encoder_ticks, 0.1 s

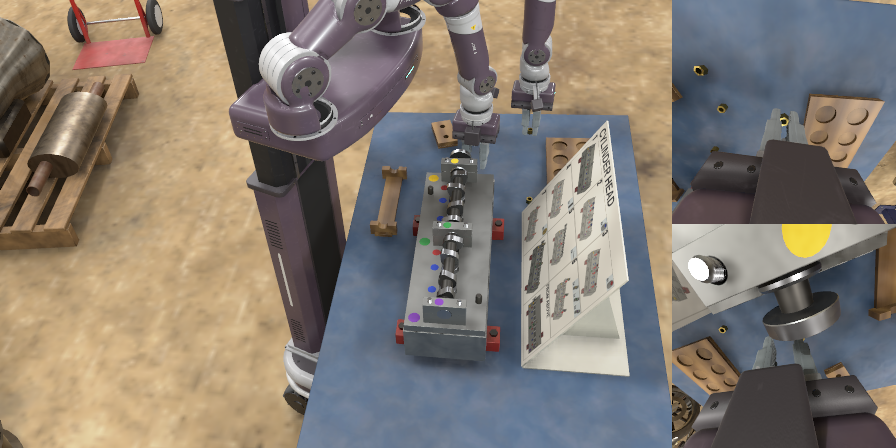R joints -58 55 25 86 -1 14 138, 270 141 98, 0 -1 -100, -98 -18 0, 27. L joints 30 47 48 84 -12 1 85, 328 347 59, 0 0 -100, 97 23 0, 12. Torso joints 892. Base. Camera 768 -1077 1196, -43 58 -69, 86 50 -12
1393,2678,2337,3022,2040,2208,3619,27,2393,2583,2598,3002,1913,2057,3014,12,892,0,0,2048

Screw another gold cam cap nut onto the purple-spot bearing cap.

1392,2755,2343,2964,2041,2175,3619,27,2394,2584,2598,3003,1913,2056,3013,0,892,0,0,2048
